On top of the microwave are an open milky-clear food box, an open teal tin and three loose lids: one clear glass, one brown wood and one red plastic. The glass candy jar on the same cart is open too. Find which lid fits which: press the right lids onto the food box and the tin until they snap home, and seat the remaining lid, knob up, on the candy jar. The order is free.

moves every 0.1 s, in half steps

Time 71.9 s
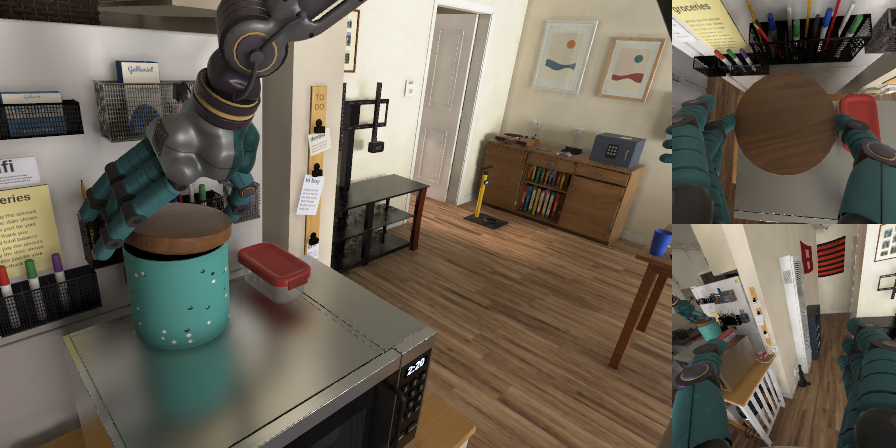C523 R717540502410507543544520588202t500381732i537616735m500616735r463616735e790444399 L438573414459584535574508567169t500603732i537375732m500406735r463376732e569441372

L497508492512500490500
L498508493510500492500e476516494
L500504494505502494500
L503502494
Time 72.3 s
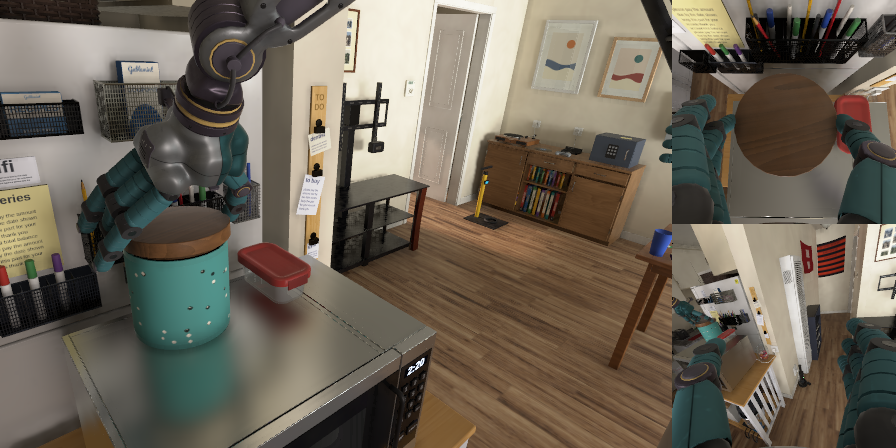C523 R717540502410507543544520588202t500381732i537616735m500616735r463616735e790444399 L437574413465585540574500567169t500603732i537375732m500406735r463376732e565444371

L503502497503500500500
hold
hold
L503498497497500500500
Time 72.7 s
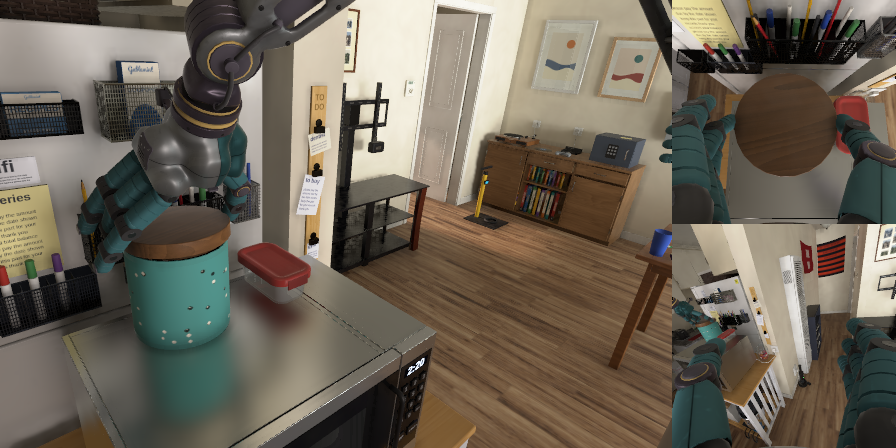C523 R717540502410507543543520588202t500381732i537616735m500616735r463616735e790444400 L437574413465584541574499567169t500603732i537375732m500406735r463376732e564444371

L501496499496500499500
L499496501496500499500
L499498501
L499498501500500503500
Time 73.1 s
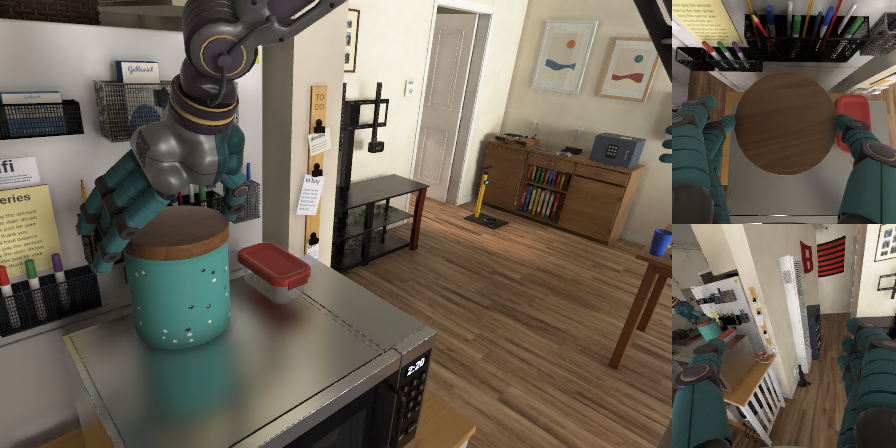C523 R716540502410507543544520588202t500381732i537616735m500616735r463616735e790444399 L437575414466586539574499567169t500603732i537375732m500406735r463375732e564445372

L503496500503500503500
L501496499503500503500
L503496497503500503500
hold
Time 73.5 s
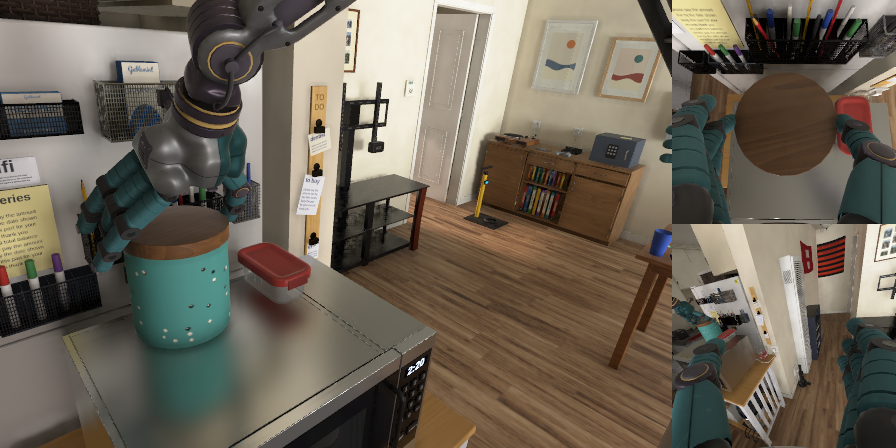C523 R717540502410507543544520588202t500381732i537616735m500616735r463616735e790444399 L437575414464584540574500567169t500603732i537375732m500406735r463376732e564444372

hold
L501496499
hold
hold
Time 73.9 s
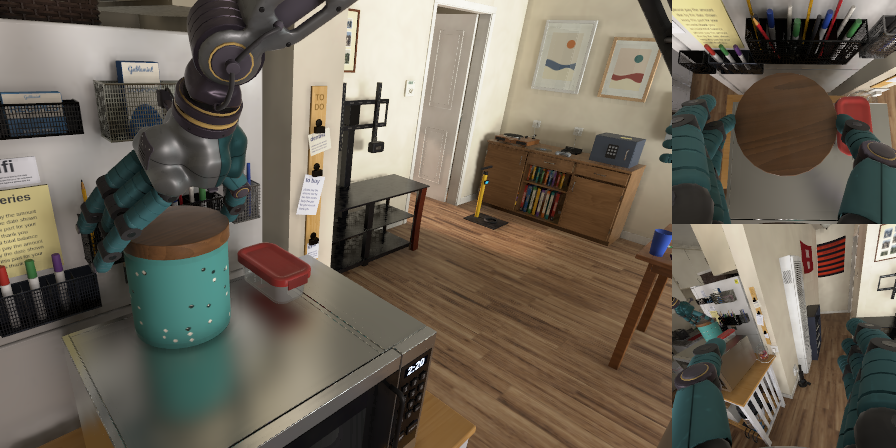C523 R717540502410507543544520588202t500381732i537616735m500616735r463616735e790444399 L437575414464584540574500567169t500603732i537375732m500406735r463376732e564444371

L503502497
L503506497
L503510497
L500512500
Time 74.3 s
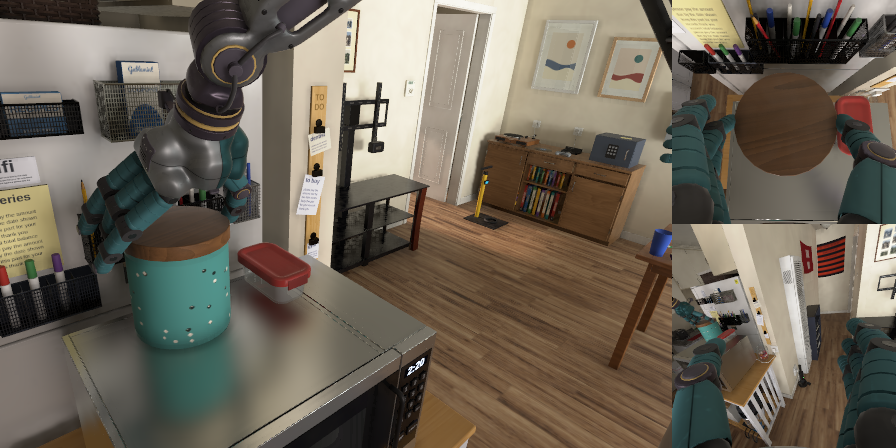C523 R717540502410507543544520588202t500381732i537616735m500616735r463616735e790444399 L437575414464584540574500567169t500603732i537375732m500406735r463376732e564444371

L500516500
L500520500
hold
Lt500466504m500554499
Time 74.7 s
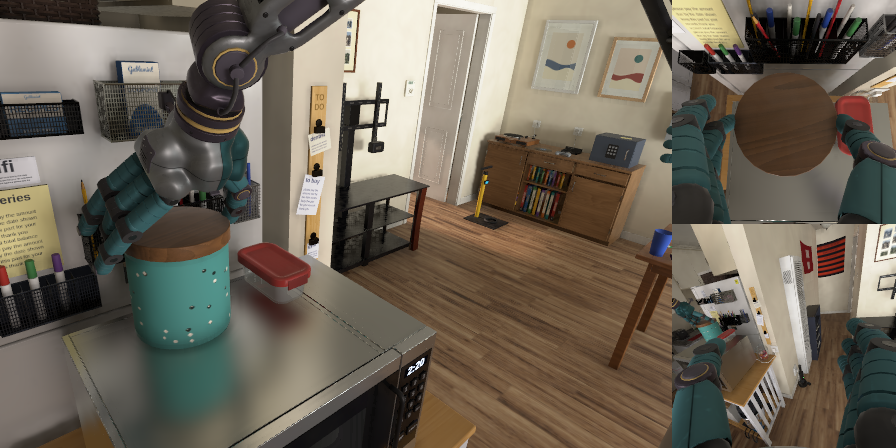C523 R717540502410507543543520588202t500381732i537616735m500616735r463616735e790444400 L437576414463584540574500567169t500604732i537375732m500406734r463376732e564445371

hold
hold
L499506501
L499496501t500474504m500541501
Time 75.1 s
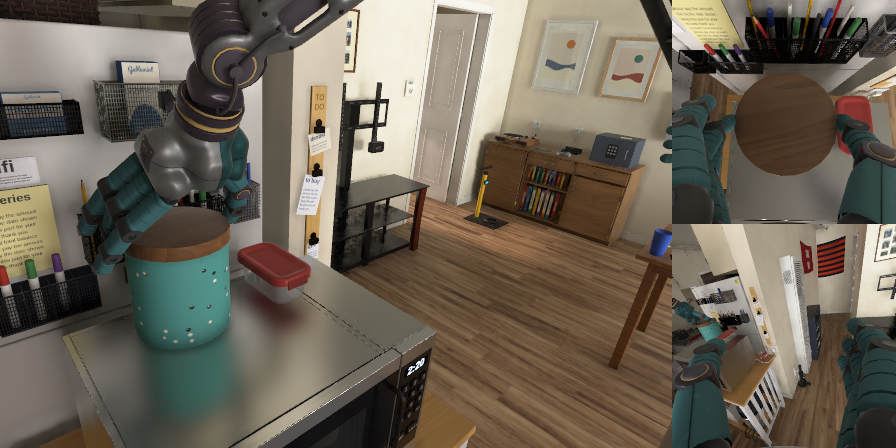C523 R717540502410507543544520588202t500381732i537616735m500616735r463616735e790444400 L437576414464584540574500567169t500604732i537375732m500406735r463376732e564445371

L499494501t500491502m500514502
Lt500501500m500499500
Lt500501500
Lt500501500m500498500
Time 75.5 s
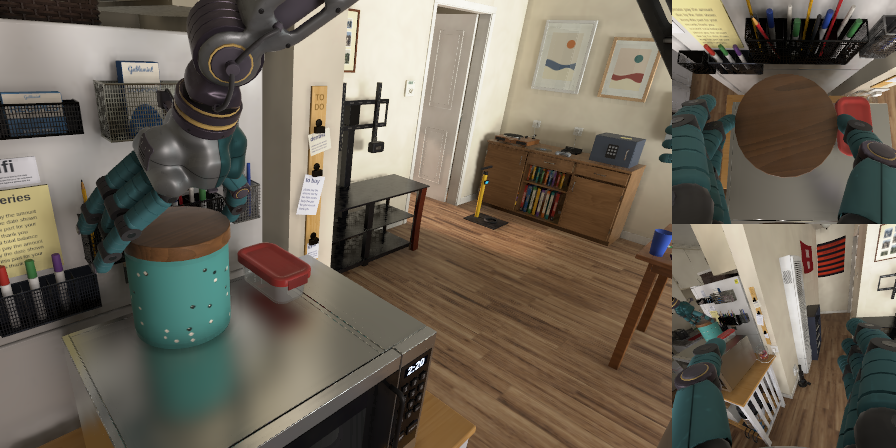C523 R716540502410507543544520588202t500381732i537616735m500616735r463616735e790444399 L437575414464584540574500567174t500607732i537375732m500404734r463376732e564444372

Lt500501500m500498500
Lt500505501i500493497m500493500r500493497
Lt500507501i500479489m500490500r500479489
Lt500505500i500478488r500474485
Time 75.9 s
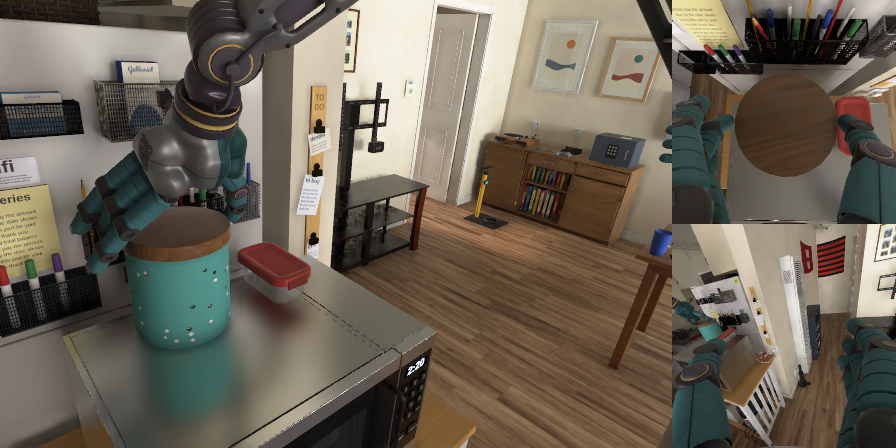C523 R717540502410507543544520588202t500381732i537616735m500616735r463616735e790444399 L437575414464584540574500567189t500613732i537362726m500395734r463362726e564444372

Lt500501500i500478486r500476485
L504492496t500497500i500480486r500481486
L506474497t500497500i500485488r500488490
L510450495i500490492r500494494
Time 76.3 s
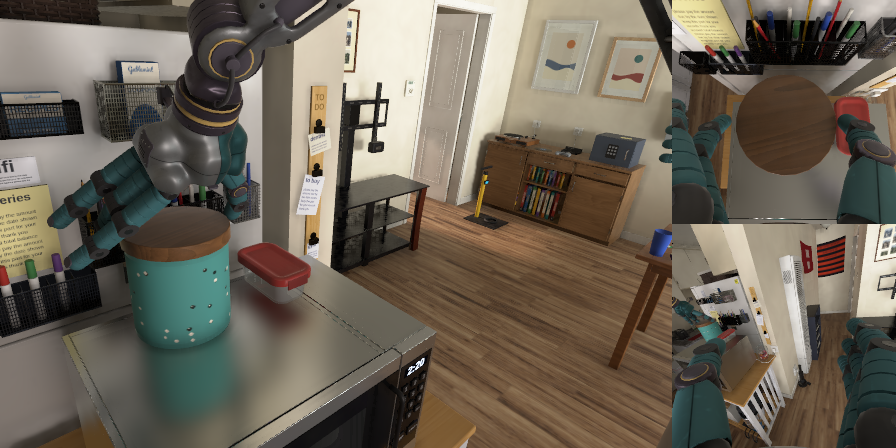C523 R716540502410507543544520588202t500381732i537616735m500616735r463616735e790444399 L437573414464584540574500567189t500611732i537339710m500393734r463342712e565444371

L525418490t500498500r500494494
L540396485i500498498r500496496
L554388482r500496496
L559394483i500499499
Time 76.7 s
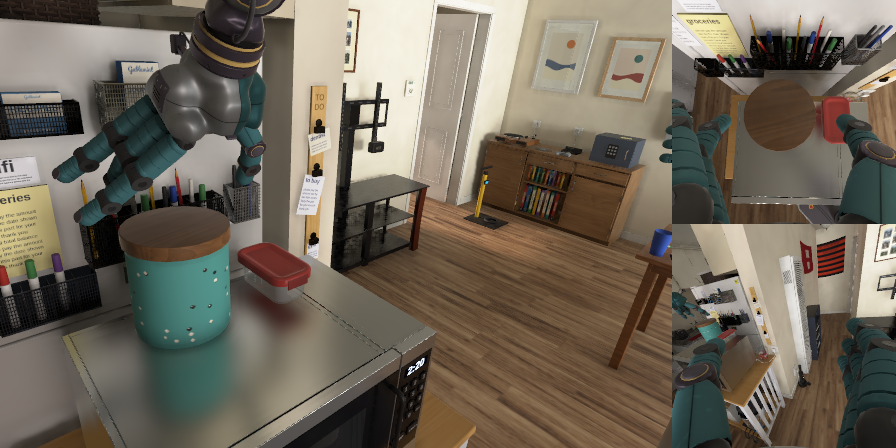C523 R717540502410507543544520588202t500381732i537616735m500616735r463616735e790444399 L445553412463584540574501568187t500609732i537340710m500393734r463345714e577436367

L550416484t500501500i500495495r500496497
L533440487r500496497
L517470494i500496496r500495496
L506490497i500495496r500494494
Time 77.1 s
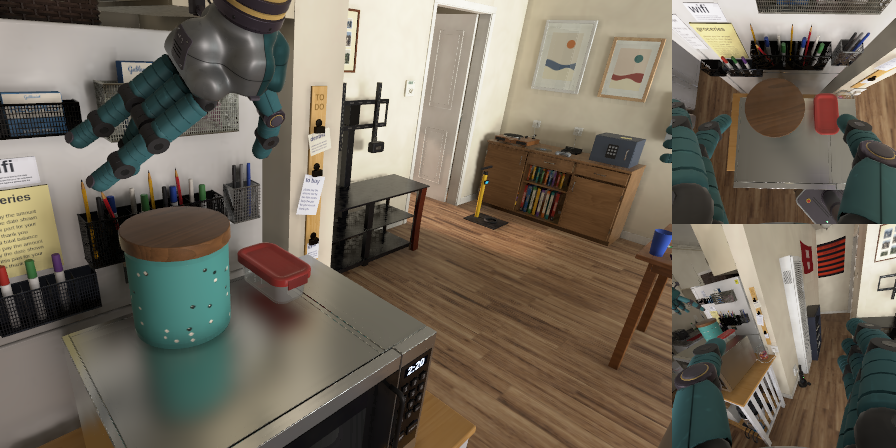C523 R717540502410507543543520588202t500381732i537616735m500616735r463616735e790444400 L452543410463584540574500568188t500610732i537339710m500393734r463341711e587430363

Lr500494495
Li500497497r500495495
Lr500494494
Li500501501r500495495
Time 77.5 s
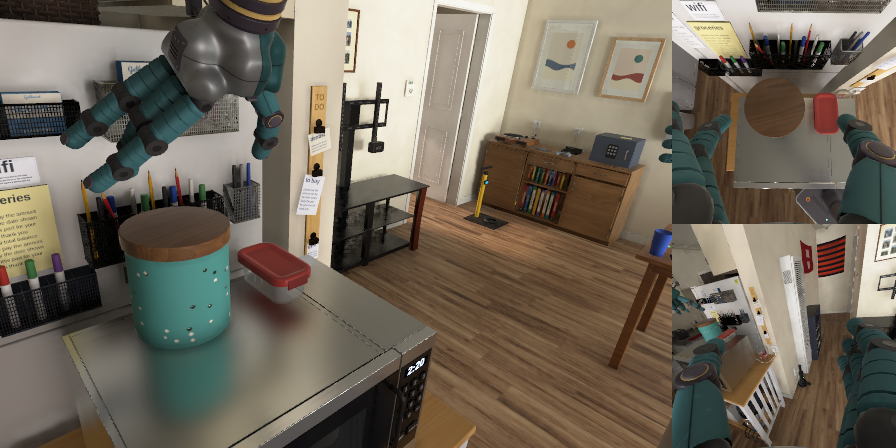C523 R716540502410507543544520588202t500381732i537616735m500616735r463616735e790444399 L451543410464584540574500567188t500610732i537335706m500393734r463341711e587431363

L506492497r500496496
L507492495r500496496
hold
Lr500496496
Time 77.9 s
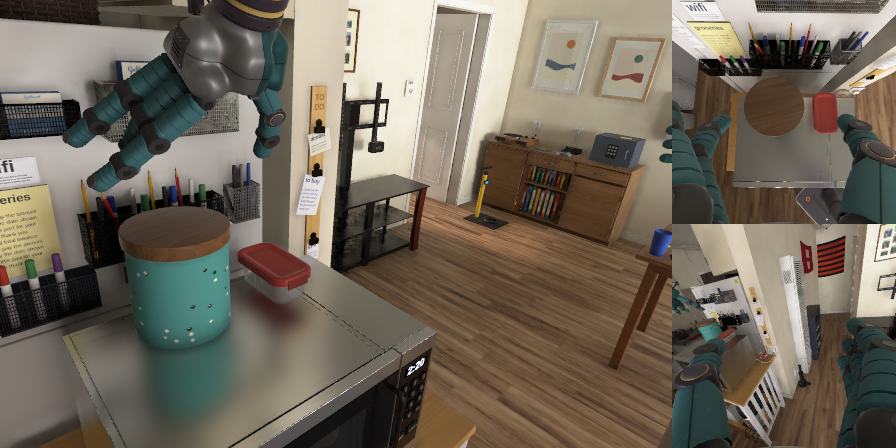C523 R717540502410507543544520588202t500381732i537616735m500616735r463616735e790444399 L452542410464584540574500567188t500610732i537336707m500393734r463342712e587430363

L503496497r500496496
Lr500496496
Lr500496496
Lr500496496
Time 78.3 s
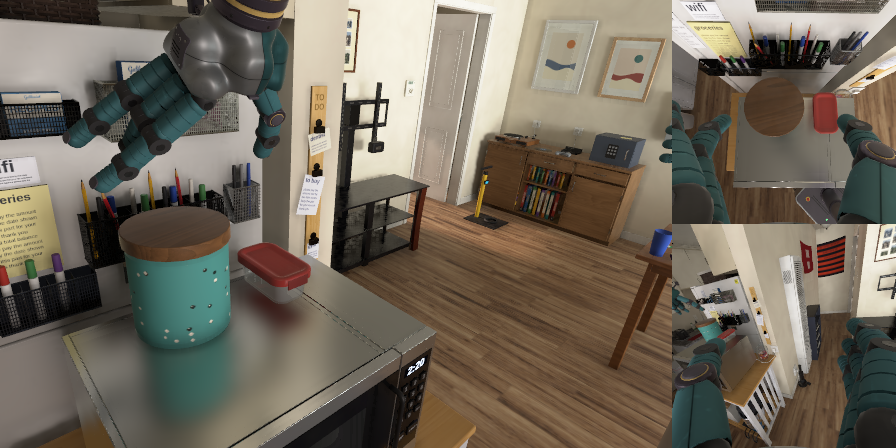C523 R717540502410507543544520588202t500381732i537616735m500616735r463616735e790444399 L452542410464584540574500567188t500610732i537336707m500393734r463345715e587430363

Lr500496497
Lr500495496
hold
Lr500494494
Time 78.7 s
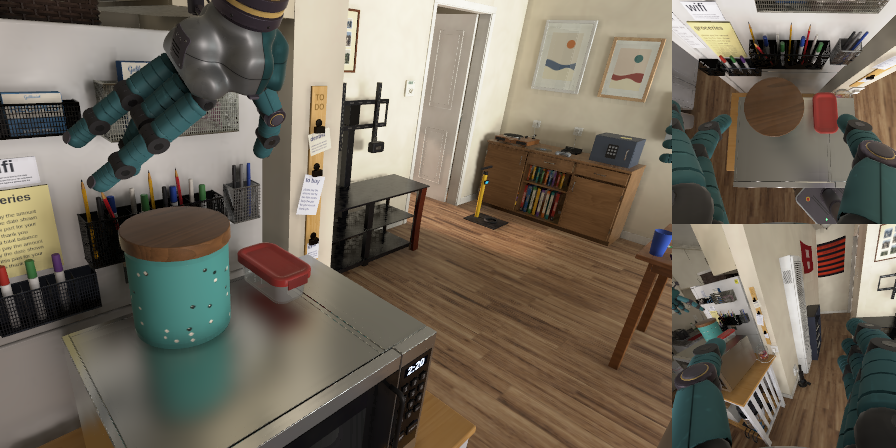C523 R717540502410507543544520588202t500381732i537616735m500616735r463616735e790444399 L452542410464584540574500567188t500610732i537336707m500393734r463342712e587430363

Lr500494494
Lr500494494
Lr500496496
hold
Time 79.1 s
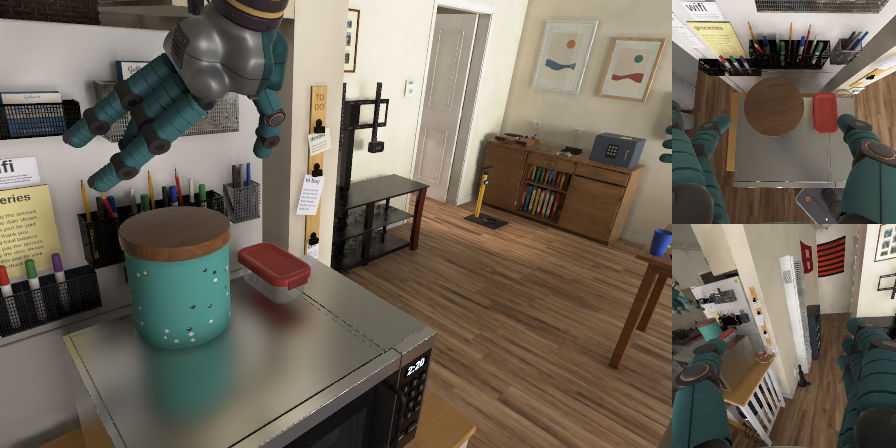C523 R717540502410507543544520588202t500381732i537616735m500616735r463616735e790444399 L452542410464584540574500567188t500610732i537336707m500393734r463344714e587430363

hold
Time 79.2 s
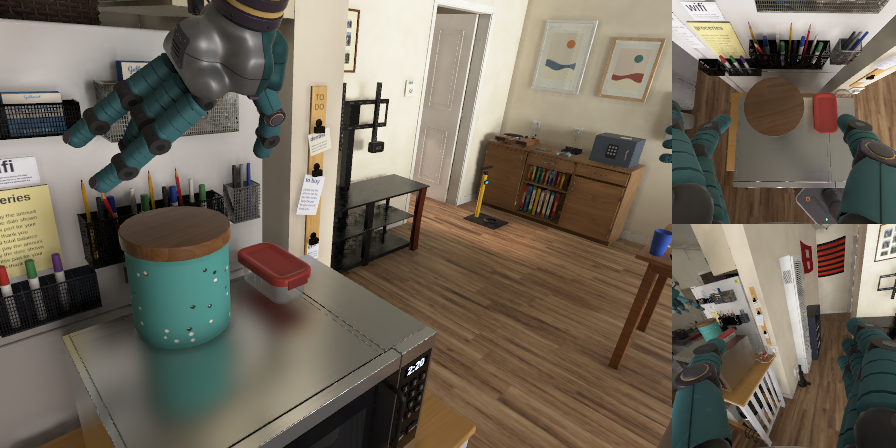C523 R717540502410507543544520588202t500381732i537616735m500616735r463616735e790444399 L452542410464584540574500567188t500610732i537336707m500393734r463345715e587430363

Lr500496497
hold
hold
Lr500494494
Lr500494494
Lr500494494
Lr500494494
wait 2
Lr500490491
hold
Lr500494494
Lr500495496
hold
Lr500494494
Lr500497497
hold
Lr500496496
done
